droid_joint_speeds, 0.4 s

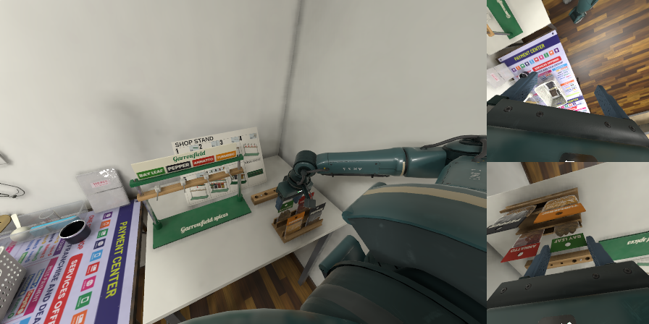R joints 87 93 -108 122 -108 65 -136, 342 -417 127, 16 -3 -99, 19 98 0, 69. L joints 164 53 -125 95 -48 115 -99, 336 318 553, 0 0 -100, -68 73 1, 110. Torso joints 441. Base. Head -35 35. Camera 101 -50 606, 67 -46 -58, -57 -82 0

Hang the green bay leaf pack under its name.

[0.11, 0.08, 0.19, 0.08, 0.17, 0.26, -0.08, 0.39, 0.00, 0.00, 0.00, 0.00, 0.00, 0.00, 0.00, 0.00, 0.000, 0.000, 0.000, 0.000, 0.00, 0.00]
